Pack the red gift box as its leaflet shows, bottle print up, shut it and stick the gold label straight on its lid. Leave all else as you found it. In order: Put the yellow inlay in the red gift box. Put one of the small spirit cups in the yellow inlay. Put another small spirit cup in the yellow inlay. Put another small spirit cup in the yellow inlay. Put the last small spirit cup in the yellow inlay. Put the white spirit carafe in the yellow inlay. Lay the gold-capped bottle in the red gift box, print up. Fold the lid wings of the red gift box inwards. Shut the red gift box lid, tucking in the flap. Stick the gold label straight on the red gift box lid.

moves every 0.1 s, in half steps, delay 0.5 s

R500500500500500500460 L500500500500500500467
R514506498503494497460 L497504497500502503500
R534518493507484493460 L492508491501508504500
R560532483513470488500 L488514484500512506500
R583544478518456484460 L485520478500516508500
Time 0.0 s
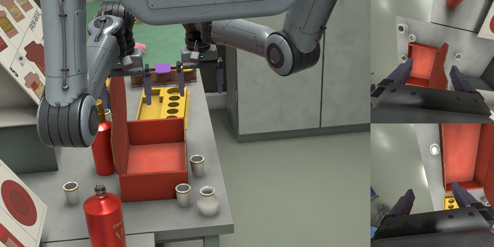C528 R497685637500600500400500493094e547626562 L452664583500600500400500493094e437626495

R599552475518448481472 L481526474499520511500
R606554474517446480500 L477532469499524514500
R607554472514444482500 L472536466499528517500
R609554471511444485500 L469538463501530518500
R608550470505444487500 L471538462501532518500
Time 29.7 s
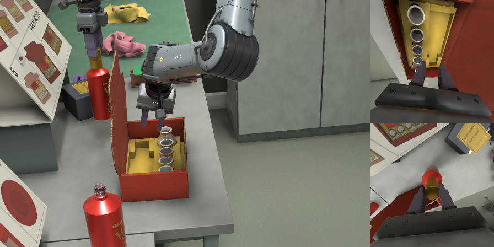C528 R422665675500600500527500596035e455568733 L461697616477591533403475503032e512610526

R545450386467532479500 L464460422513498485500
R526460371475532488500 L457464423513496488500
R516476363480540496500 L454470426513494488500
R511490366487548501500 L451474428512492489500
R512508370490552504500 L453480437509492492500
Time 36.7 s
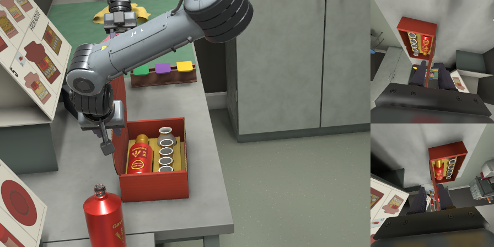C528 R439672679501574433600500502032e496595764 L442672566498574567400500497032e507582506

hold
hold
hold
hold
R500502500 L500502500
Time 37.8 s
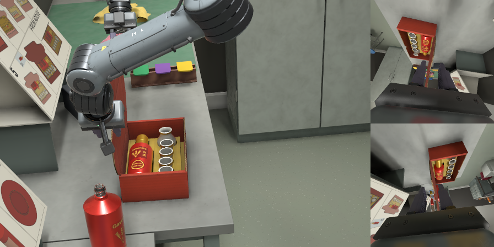C528 R439672678501574433600500502032e503607756 L442672565498574567400500497032e507582506

Re499516501
hold
hold
hold
hold
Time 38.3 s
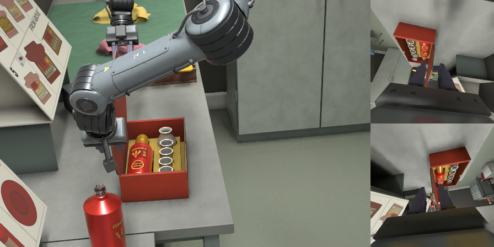C528 R439683678501574433600500502032e503617756 L442683566498574567400500497032e507592506

R501512489 L500512508
R501524477 L501524518
R503530470 L502532526
R501532469 L500532527499502501500
R500530473 L499528525
R500522479500500500468 L498522518500500500468
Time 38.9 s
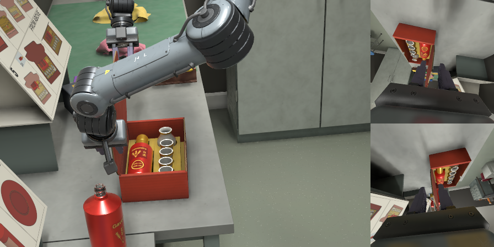C528 R439684679501574433600500503032e503619756 L442683566498574567400500497032e507594506

R499510490 L499512511
R500504497 L501504504
hold
hold
hold
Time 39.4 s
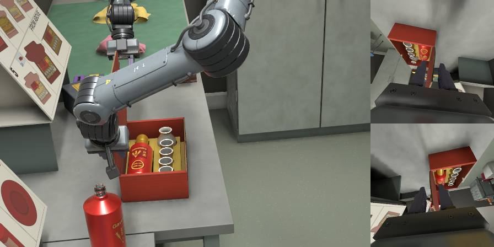C528 R439691671502574433600500503032e502623751 L442691572498574567400499498032e505600510

R501500499500502500500 L501500499500498500500
R506500497500514500500 L506500500500486500500
R513500496500528500500 L513500502500472500500
R523500495500544500500 L522502504500458500500
R527500491500554500500 L527502508499446499500
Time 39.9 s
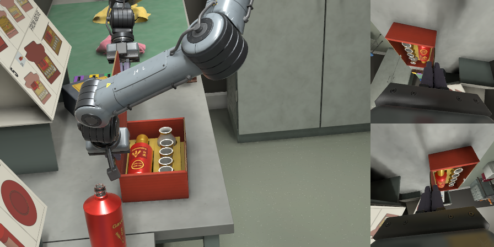C528 R439693670502574433600500502007e501624750 L442693573498574567400500498007e505601511

R529500487500558500500 L529500511500440500500
R526500481500560500500 L529500517500440500500
R524498478499560501500 L524500521500440500500
R524498476499560501500 L522500524501440501500
R520500474499562501500 L520500528501440501500
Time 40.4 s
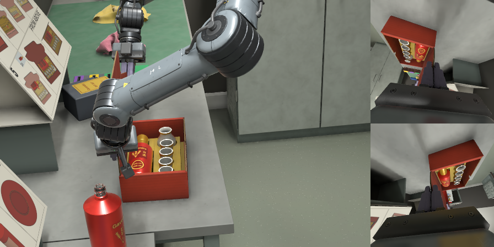C528 R442693670488574434598500482007e512626753 L444693574485574565402499478007e513598507

R518500473499562501500 L518500529501440501500
R518500473498560504500e591530392 L518502529503442506500
R518504473498558507500e582528374 L516504529502444509500
R521508473499558511500 L518508529502444511500
R521512476498558515500 L520512531505444517500e577594606
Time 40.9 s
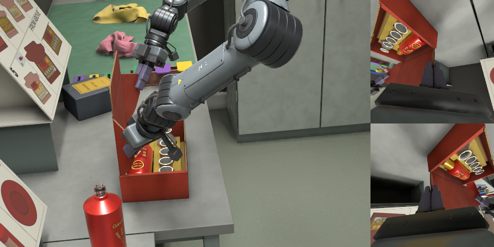C528 R449693666455574451574500433007e539630750 L451693577452575546430499429007e529594504

R526520479496550528500 L526522528506452527500
R531530483495538539500 L530530521505462538500
R532538490498520548500 L533540513502480547500
R530540497500504551500 L531544504498496551500
R521534500502494544500 L523538501495506545500
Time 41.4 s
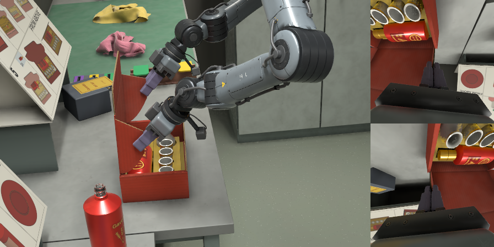C528 R454693659431570481527500404007e560637723 L456693584431570515478499403007e546612517

R513524502504490531500 L514528501496510531500
R504512502502494517500 L506516500497506514500
R500504500 L501508501498502504500
hold
L498504504
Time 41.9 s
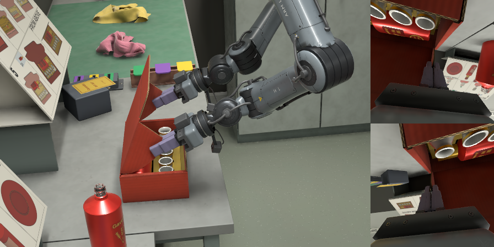C528 R463701656408539500499499400007e566637706 L464701588408538496505501400007e560628543

L500500500500500500500
hold
hold
hold
L500500500
hold
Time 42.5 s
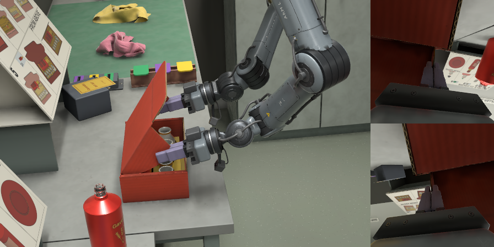C528 R465705656403524497503501400007e564638705 L466704587403524499501499400007e560630548

hold
hold
hold
L500500500500500500515
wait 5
L511498501
L534494504
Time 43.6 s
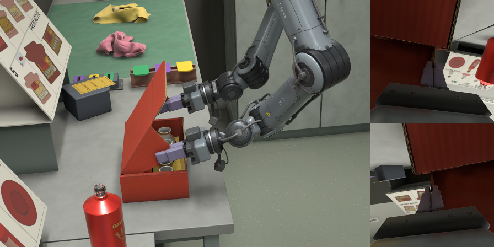C528 R464705656403524497503501400007e564638705 L466704587403524499501499400007e560630548

L561484507500502497540
L583468508499506496540
L587444513498518491540
L575418523499534487540
L555398531499550487540
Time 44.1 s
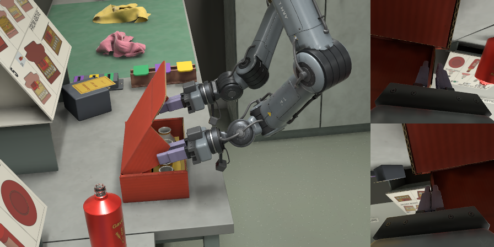C528 R464705656403524497503501400007e564638705 L468704587403524499501499400022e561630548

L535388541502560487540
L515386552509566492537
L498388564516570496500
L478398574521570500500
L457410580523566501500
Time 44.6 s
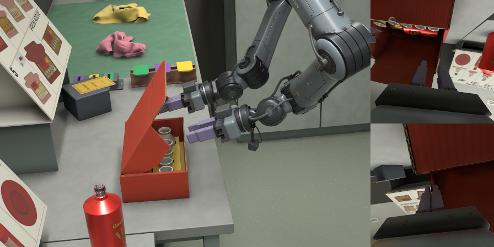C528 R464705656403524497503501400007e564638705 L489689592407532517482499402037e569616533

L437432579513560502500
L420460573496554501500
L411486560476546500500
L409508540456538502500
L414522521440532503500
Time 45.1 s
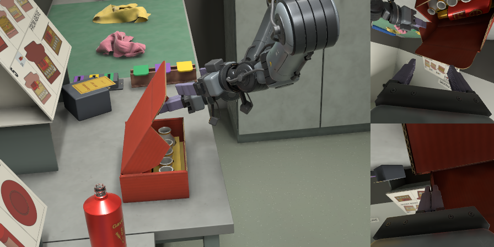C528 R464705656403524497503501400007e564638705 L489659609436531571428511431081e544590503

L426530508435530503500e395560545
L441534500435528503500e380556558
L455536495438528503500
L472534493448524499500
L496532493463516498500
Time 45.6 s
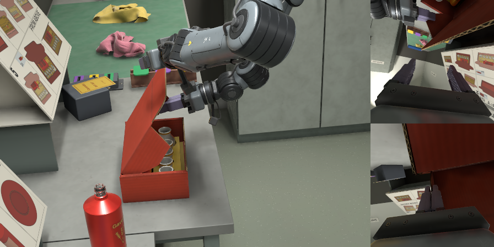C528 R464705656403524497504501400007e564638705 L467654625471547584406502467081e525594503

L517530495477510499500
L534530499490504498500
L541534501
L542544502
L538552500
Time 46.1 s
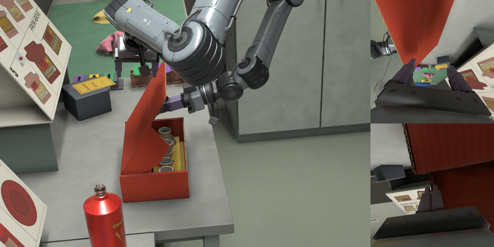C528 R464705656403524497504501400007e564638705 L454662625487584552401489493081e495607519

L533558500
L521562500
L503562500500500503500
L490560501500500506500
L484556501498500507500
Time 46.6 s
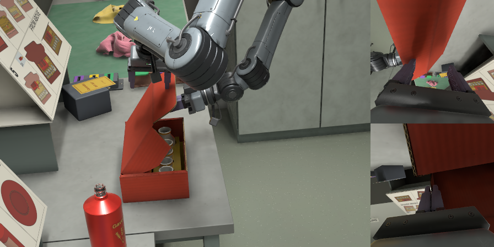C528 R465705656403524497504501400007e564638705 L463672625489588547401489496080e496611522

L486542499498500507470
L490522498
hold
L497502500
hold
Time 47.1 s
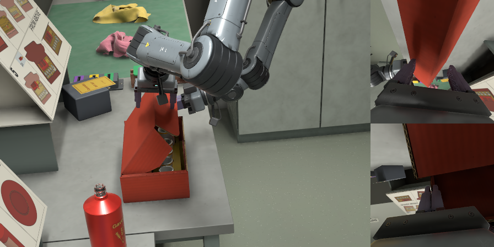C528 R464705656403525497503501400007e564638705 L464687624487588546401487497081e503615522

L501500501501500501500
hold
hold
hold
hold
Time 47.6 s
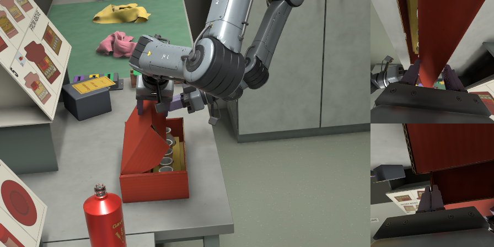C528 R464704656403524497503501400007e564638705 L462691624485588546401484497053e504617523

R500500500501500499515
hold
hold
hold
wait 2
R513498502
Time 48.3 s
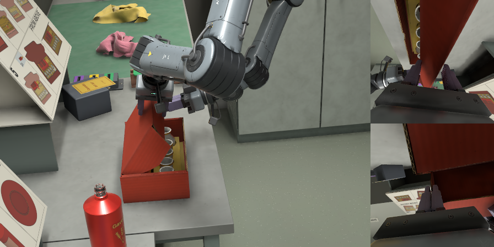C528 R464705656403524497504501400007e564638705 L462691624484587546401484497052e504617523

R537492505500498500500
R564486517
R583480541500498500500
R565482568504494502522 L510504502501500501500
R510496597514486501500 L521516502501500510500
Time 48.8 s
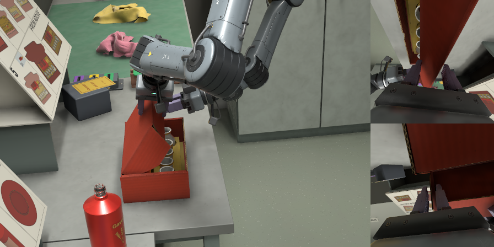C528 R464704656403524497504501400022e564638705 L462691624484587546401484497052e504617523

R457508607528478501500 L530526503501498518500
R431516603545466505500 L535532503499498520500
R423518591556458508500 L537536502501500518500
R422518584560454513500 L534538502499500517500
R424520583560454516500 L533540500498500513500
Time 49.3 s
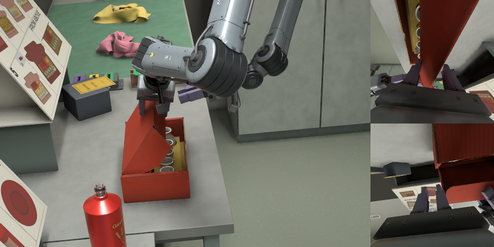C528 R480701667403525493508504400022e575632717 L463692624482587546402482497052e505617523

R424520588560456516500 L533544500
R423518591556456517500 L530542500500500494510
R425516598553454517500 L524534500502500482500
R424512601549456518500 L517524501503500473500
R426508603544456522500 L510516499500500470500
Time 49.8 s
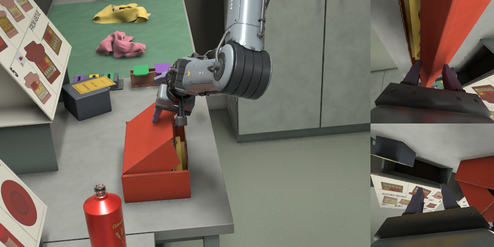C528 R460705693408525471538550422044e558628746 L471700625467583545407465496053e517619521

R429506597540454526500 L507512499500500470500
R430502593536456527500 L504514499501500472500
R438502578527464524500 L504514499500500473500
R453504556519474518500 L503512497500500476500
R472504531512484513500 L501514499501498480500
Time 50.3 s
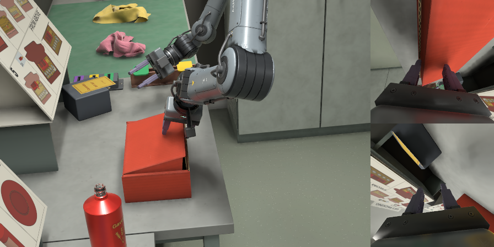C528 R439709720420530448547585477044e535620763 L478709625477585546403476496061e519621523

R490502512505492506500 L501520499499500487500
L501518499499500493500
R501502501 L501510499
L500496497497500500500
L496476496493500501500
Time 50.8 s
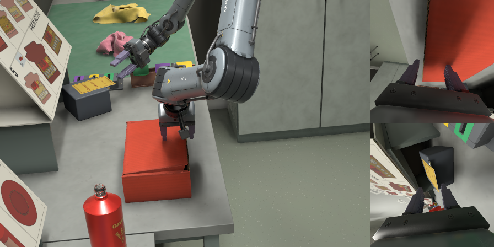C528 R423710741434530431528595514044e510621758 L478712625497588547400499496063e512623527

L473458497489500499460
L438452500484500501460
L409456501480500502460e423498537
L400464500479500503500
L409472499481500503460
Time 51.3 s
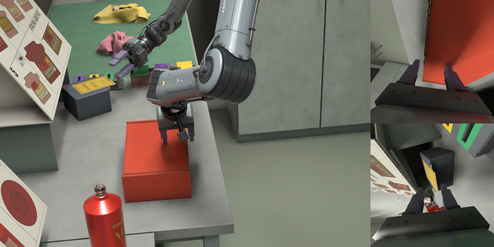C528 R422710742435530430527595516044e506622755 L479713625501589545400503496063e510624529

R500500500 L435480500487500501460
L459488499492500500500
hold
hold
hold
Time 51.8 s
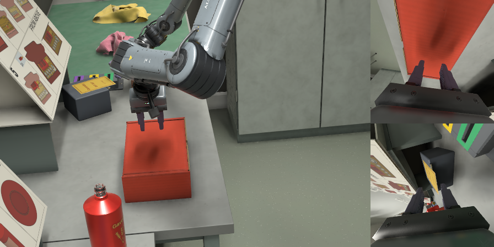C528 R422710742435530430527595516044e506622755 L459702624499595531400500495033e495623536

L500500500
hold
hold
R485508484
R469514469
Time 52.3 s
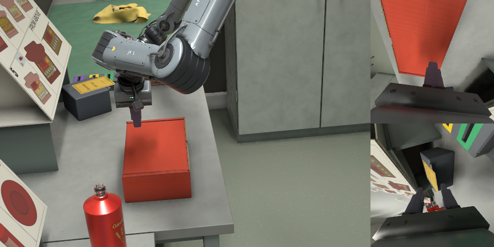C528 R422710742435530430527595516044e506622755 L452699624499597526400500495000e488622541

R465516462
R473512470500500500460
R485508484500500500460
R493504495500500500460
hold
R501498501
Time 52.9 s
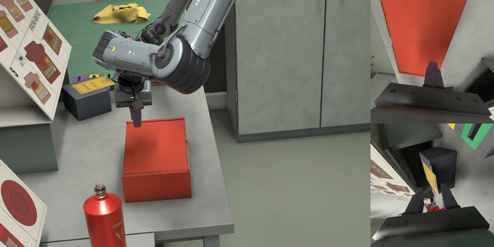C528 R418712737435530430526595516044e503624750 L451699624499597526400500495000e488622541

R501498501500500500467
hold
hold
R500498500
R504482502
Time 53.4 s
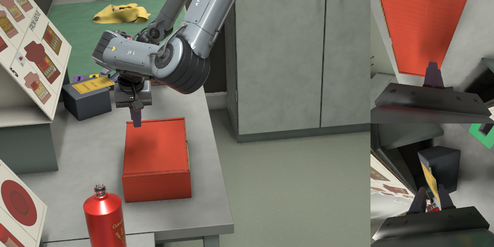C528 R415713734435530430526595516026e497626743 L451699624499597526400500495000e488622541

R510462505
R515450505
R517450498499502501500
R523464460495504507500
R535478422491506511500
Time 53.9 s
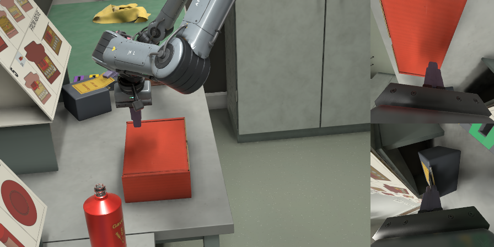C528 R415713735435530430526595516000e498625745 L451699624499597526400500495000e488622541

R550488400487510512500
R562490395485510516500
R576492399486510518500
R585494406489510515500
R599496421491510514500
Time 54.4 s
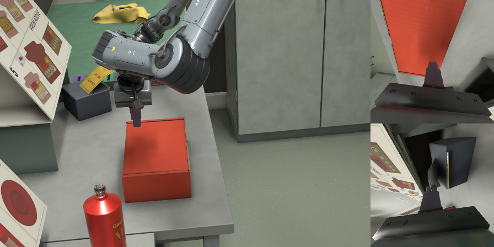C528 R420702729433526431524596513000e511616763 L451699624499597526400500495000e488622541

R608498434492510512500
R617502445494508511500
R620502456498508510500
R623504463500508508500
R625504465500508506500
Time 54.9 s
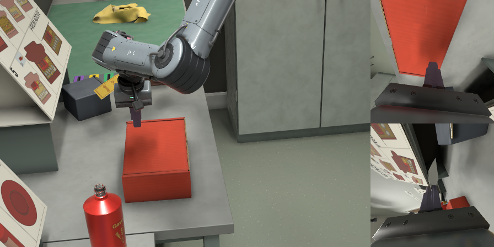C528 R440699702424509436511599500000e528623760 L451699624499597526400500495000e488622541

R622504462501508504500
R617504456503510503500
R606506438503512500500
R589504419504514496500
R543500399503514492500
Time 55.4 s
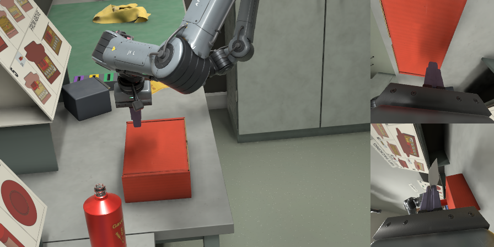C528 R473700690418500442502600497000e547626753 L451699624499597526400500495000e488622541

R497498384503514489500
R459496381503514489500
R443496387502512487500e478534431
R433496391502510487500
R427498396502510487500
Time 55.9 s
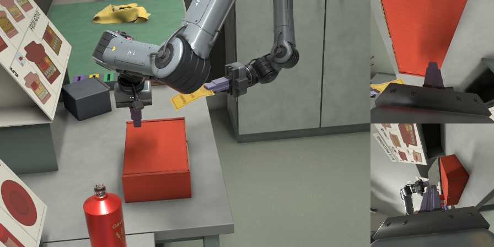C528 R502701672412503452503600500000e565628741 L452699624499597526400500495000e488622541

R428498403501510489500
R430498415500510492500
R445502437502506493500
R461504457500504494500
R482504481
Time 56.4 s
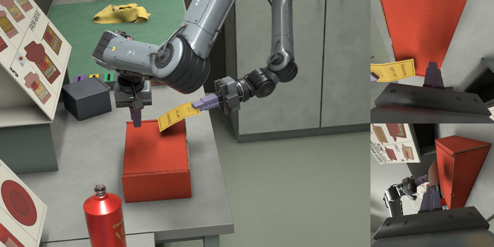C528 R488700641408514463514599502000e563636722 L451699624499597526400500495000e488622541

R495500494
R501500501
hold
R501502499
R503514500
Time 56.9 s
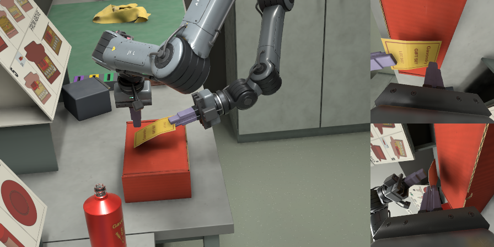C528 R473700622407520470520598501000e556640702 L451699624499597526400500495000e488622541

R504528502 L500504500
R504534502 L501524501
R504534502 L504546502
R504532502 L507560502
R504528502500498500500 L507564502
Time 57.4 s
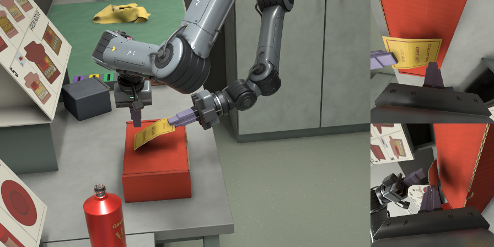C528 R474701622407520470521598501000e556640701 L451699624499597526400500495000e488622541

R501518501 L506548500
R500506500500500500512 L501530499
L499514499
hold
hold
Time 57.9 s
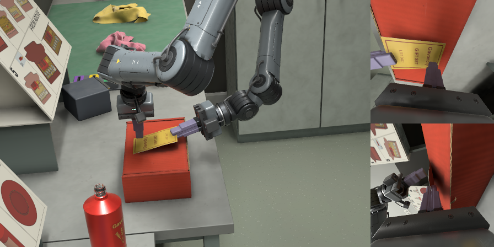C528 R475709623407520470521598501000e554640695 L452710624499597526400500495000e490624543

hold
hold
R504498499
R520496507
R539490519500498500540
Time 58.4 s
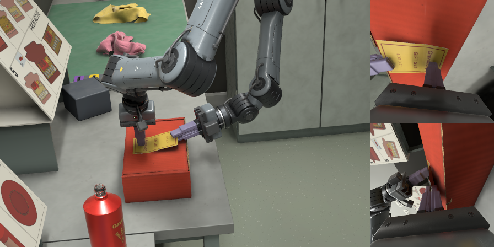C528 R475711623407520469520598501011e553640693 L453714624499597526400500495000e491626544

R551476538499490499540
R553462555497480500540 L503510500
R549454566494474500540 L511496501
R542452561493472501537 L525482501
R532460550494476500500 L545486502
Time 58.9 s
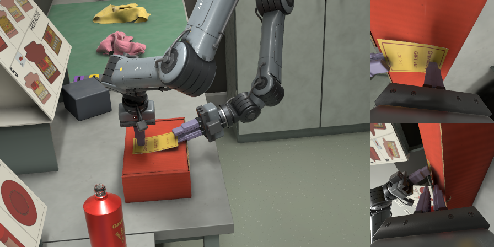C528 R478710623407520469521598501012e554640694 L453714624499597526400500495000e491626544

R518472532496484501500 L557502500500502500500
R509486516 L543518499
R504496504499498501500 L513522499
R497500500 L500514500
L500510500
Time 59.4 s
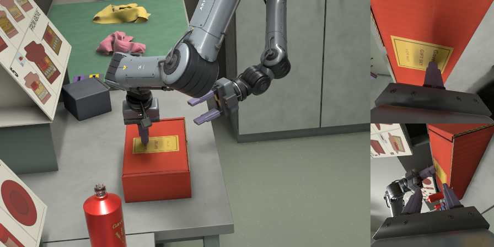C528 R491700639415519450521598501052e560636726 L456712625499597526400500495000e492626543

L508496500
L523482501
L545484502
L557500503
L542518502
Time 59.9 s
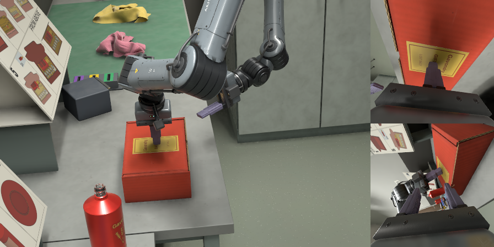C528 R492697642418518446521598501060e558633735 L463714625499597526400500496000e496627541

L514524501
L497516500
L497508500
L497492500
L497470494500500500540
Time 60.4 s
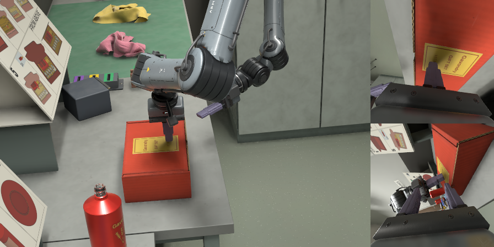C528 R492697642418518446521598501060e558633735 L474713625499597526400500496000e500627538

L497444476501500501540
L499432455500500500540
L501436439500500500540
L502448436500500500540
L504462445500500500536e504458453
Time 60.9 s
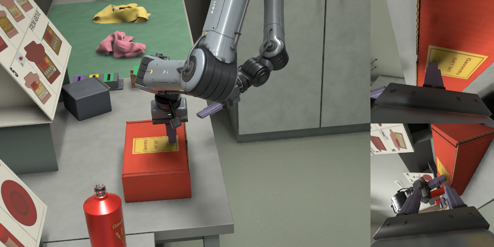C528 R492697642418518446521598501060e558633735 L474713625499597526400500496000e502627538

L502474463
L501488483
hold
hold
hold
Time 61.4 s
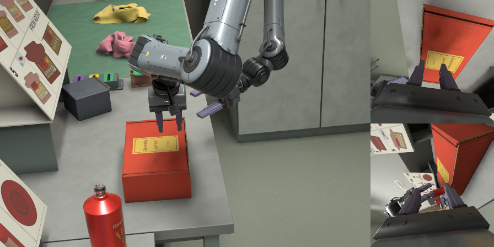C528 R492697642418518446521598501060e558633735 L475697611499597526400500496046e503618526

hold
hold
hold
hold
hold
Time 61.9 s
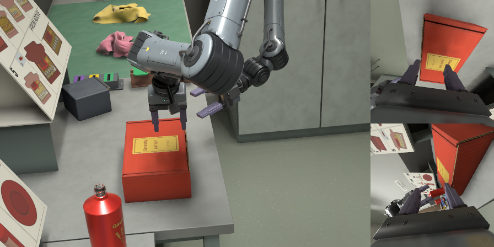C528 R492697642418518446521598501060e558634735 L475695608499597526400500496061e503614521

hold
hold
hold
hold
hold
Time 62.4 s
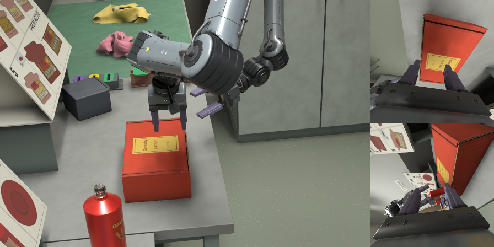C528 R492697642418518446521598501060e558634735 L475695608499597526400500496061e503614521

done
